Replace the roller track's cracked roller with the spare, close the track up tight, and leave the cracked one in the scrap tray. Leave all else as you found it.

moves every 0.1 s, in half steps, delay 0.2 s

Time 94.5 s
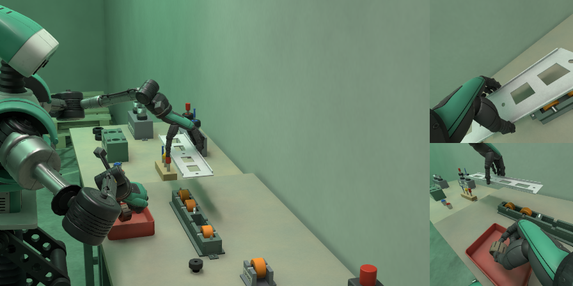C517 R436683684465579551582500557011t515529624i515564625m507545563r490543555l478542551e436636561 L474661744500600498404500474084t515502625i521403625m504403625r488403622l473406608e379633781

Rt500505499i501495499
R498502498t500499500i500501500
R500502498t500499500i500501500 Lt501460497i499524501r500506501
Rt500498500i500502500
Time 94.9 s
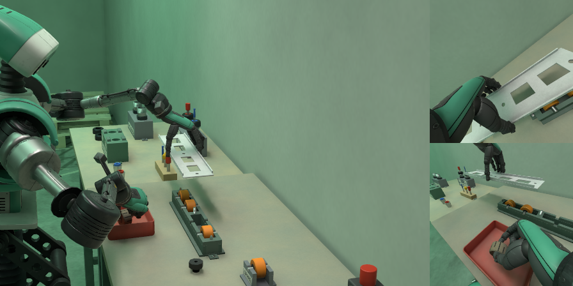C517 R436685685465579551582500557012t515528624i515565625m507545563r490543555l478542551e436637561 L474661744500600498404500474084t515502625i521403625m504403625r488403622l473406608e379633781

Rt500498500i500502500
Rt500494500i500506500m500500502r500499502l500499501
Rt500491500i500509500m500499506r501497503
R498498500t500493500r500498506l501498505
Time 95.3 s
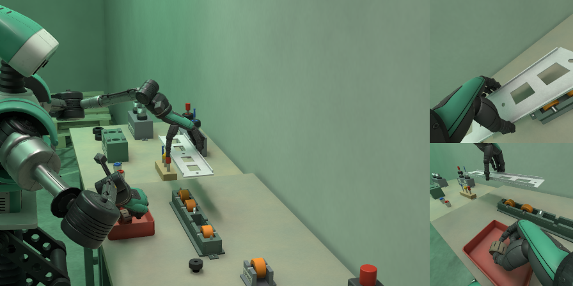C517 R436685684465579551582500557017t515524624i515568625m507545563r490542556l478542551e436637561 L474661744500600498404500474084t515502625i521403625m504403625r487403622l473406608e379633781

Rm499500506r500499504l501499503
R498496500m499500506r500500503l501499506
R500486500r500501504
R500472498m500500503r500500504l501499504
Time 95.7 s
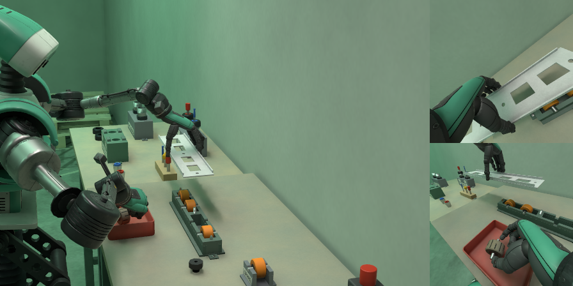C517 R436685685465579551582500557027t515518624i515576625m506544571r490540561l478540555e436637561 L474661744500600498404500474084t515502625i521403625m504403625r487403622l473406608e379633781

R502454496l500500502e508472495
R509442491r500500502l500500501
R524448476498502500500
R541460457498506500500
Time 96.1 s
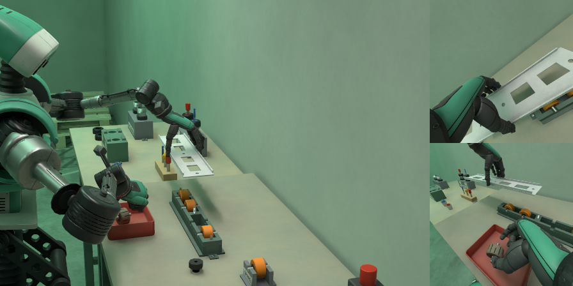C517 R437676684465579551582500557028t515517624i515576625m506544574r490540565l478539560e437632560 L474661744500600498404500474084t515502625i521403625m504403625r487403622l473406608e379633781

R558476440498508498500
R569490427498508498500
R576496421496508498500
R576496421496510498500
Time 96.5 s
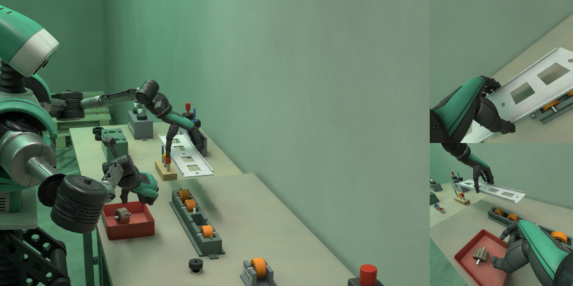C517 R448671672468580551585500553028t515517624i515576625m506544574r490540566l478539560e429623551 L474661744500600498404500474084t515502625i521403625m504403625r487403622l473406608e379633781

R576494423496510498500
R576496421496510500500
R576496421496510500500
R576496421496510498500
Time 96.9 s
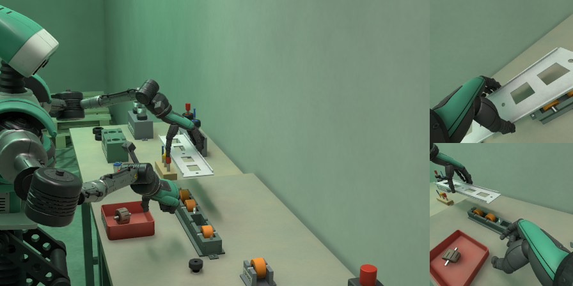C517 R465670655473582551589501546028t515517624i515576625m506544574r490540566l478539560e420617544 L474661744500600498404500474084t515502625i521403625m504403625r487403622l473406608e379633781

R576496421496508498500
R576496421496508498500
R576496423496510498500
R574496423496510498500
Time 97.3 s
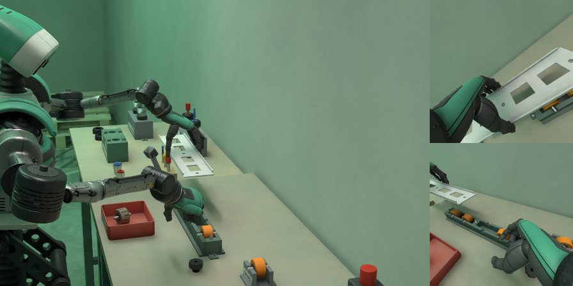C517 R481669638477583550592501540028t515517624i515576625m506544574r490540566l478539560e415615541 L474661744500600498404500474084t515502625i521403625m504403625r487403622l473406608e379633781

R574496421496510498500
R576496421496510498500
R576496423496510498500
R573498425496510498500
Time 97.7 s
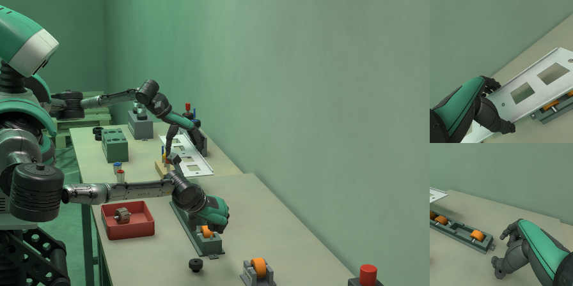C517 R498669622482585550594500533028t515517624i515576625m506544574r490540566l478539560e415614541 L474661744500600498404500474084t515502625i521403625m504403625r487403622l473406608e379633781

R575500431496510498500
R574504443496508500500e535504518
R570510467
R563512488498504498500
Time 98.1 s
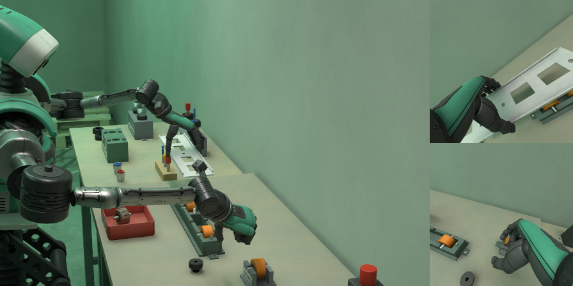C517 R514669607486586549596501527028t515517624i515576625m506544574r490540566l478539560e421616544 L474661744500600498404500474084t515502625i521403625m504403625r487403622l473406608e379633781

R546516501
R530510506 L498496500
R514504505 Lt502461497i500524501m500513500r500505500
hold
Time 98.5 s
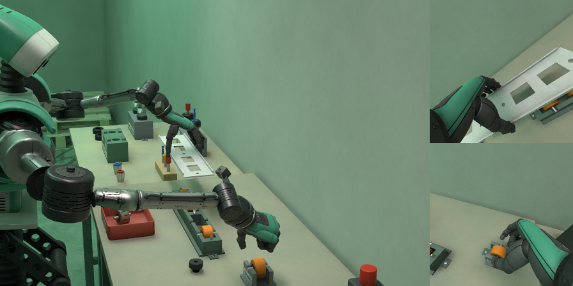C517 R525672606487586549597500526028t515517624i515576625m506544574r490540566l478539560e429618550 L474661744500600498404500474084t515502625i521403625m504403625r487403622l473406608e379633781

hold
hold
Lr500506501
hold
hold
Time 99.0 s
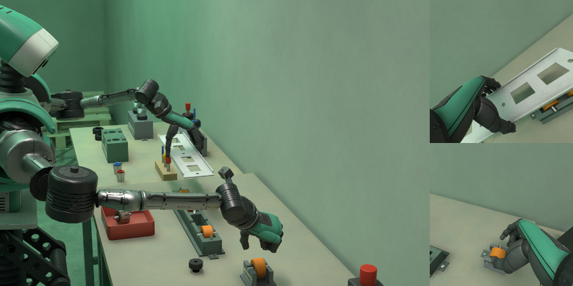C517 R525672606487587548597500526028t515517624i515576625m506544574r490540566l478539560e429619550 L474661744500600498404500474084t516502625i521403625m504403625r487403622l473406608e379633781

R500512500
R500526502
R500538502
R500542500t500503500i500498500 Lt499461497r501505500
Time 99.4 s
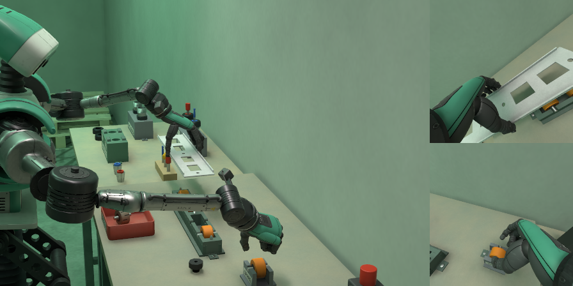C517 R525675606487587548597500526028t515517624i515576625m506544574r490540566l478539560e430619550 L474661744500600498404500474084t516502625i521403625m504403625r487403622l473406608e379633781

R500536500t500508500i500492500
R498524502t500511500i500489500
R498512500t500511500i500489500
Rt500502500i500497500
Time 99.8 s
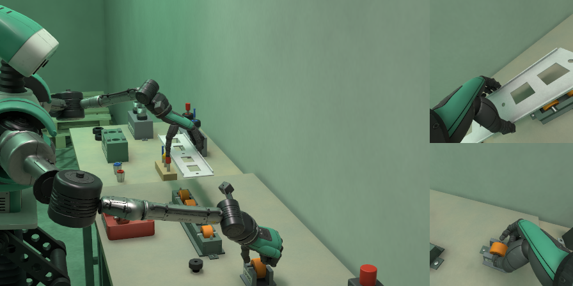C517 R525682607487587548597500526017t515524624i515569625m506544574r490540566l478539560e431622551 L474661744500600498404500474084t515502624i521403625m504403625r488403622l473406608e379633781

Rt501507498i501492498m500500498r500500498l500500498
Rt501515496i502485495m500500497r500500497l501500497 Lt500462498m500512500r500506501
Rt502519494i503482493m500500497r500500497
R500498500m500500497r500500497l501501497
Rt502520494i503481494m500500497r500500497
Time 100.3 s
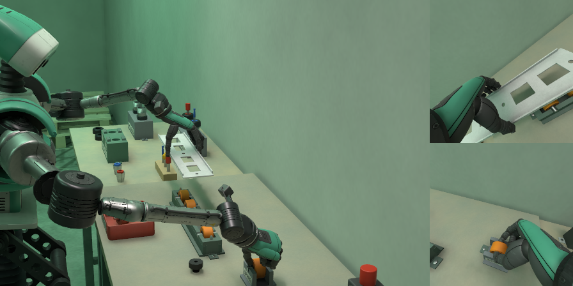C517 R525683607487587548597500526011t515529624i516565625m506544572r490540564l479539557e431622552 L474661744500600498404500474084t515502624i521404625m504403625r488403622l473406608e379633781

Rm500500497r500500497l500500498 Lt500461498
Rm500500497r500500497l500500498
R500496500
Ri502480493m500500497r500501497l500501498
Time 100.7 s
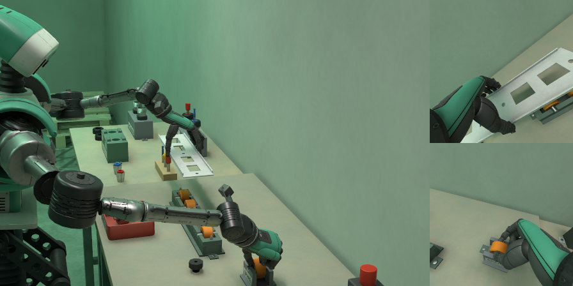C517 R525683607487587548597500526010t515529624i516565625m506544568r490540560l479540555e431622552 L474661744500600498404500474084t515502624i521404625m504403625r487403622l473406608e379633781

hold
Rm500500497l500501498
hold
R500496500m500501498r500501499l500501499
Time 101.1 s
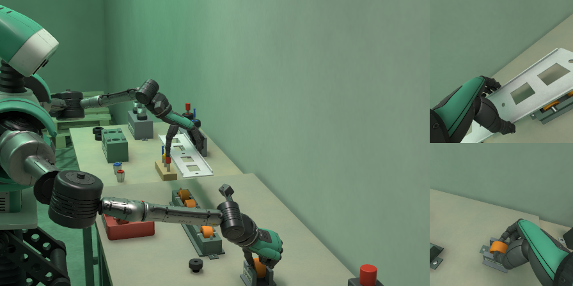C517 R526682607487587548597500526010t515529624i515565625m506544565r490541557l478541552e431622552 L474661744500600498404500474084t515503624i521404625m504403626r487403622l473406608e379633781

R500490500
R498478500
R498464500r499502499
R496450504
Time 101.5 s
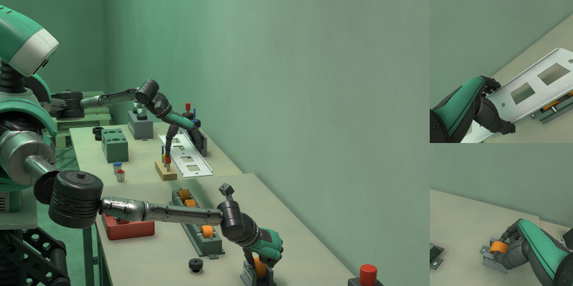C517 R526681607487587548597500525010t515529624i515565625m506545563r490542556l478542551e430621551 L474661744500600498404500474084t515503624i521404625m504403626r487403622l473406608e379633781

R493440514502498500500
R482446531504498500500
R468460554508500503500
R457476573510500503500
